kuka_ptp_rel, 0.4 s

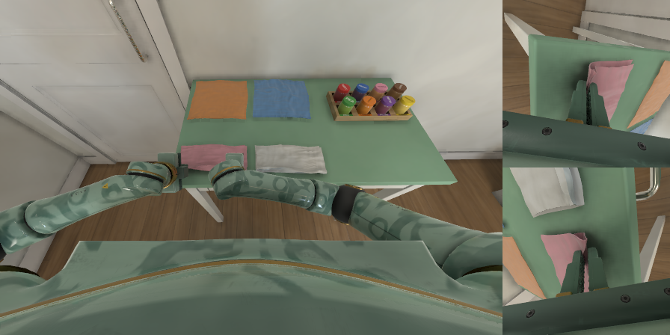R joints 41 4 -77 104 44 -127 33, 400 45 842, 57 -2 -82, -82 1 -57, 8. L joints 26 56 -58 132 38 -89 5, 402 232 841, 57 -1 -82, 82 -1 57, 3. Torso joints 336. Base. Head 0 62. Camera 131 0 1353, 47 0 -88, 0 -100 0

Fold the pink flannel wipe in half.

R: PTP_REL {A1 -0.20, A2 0.04, A3 -0.18, A4 0.47, A5 -0.47, A6 -0.39, A7 0.30}
R: GRIP(12.6)
L: PTP_REL {A1 -0.24, A2 0.11, A3 0.01, A4 0.38, A5 -0.60, A6 -0.01, A7 0.25}
L: GRIP(17.8)
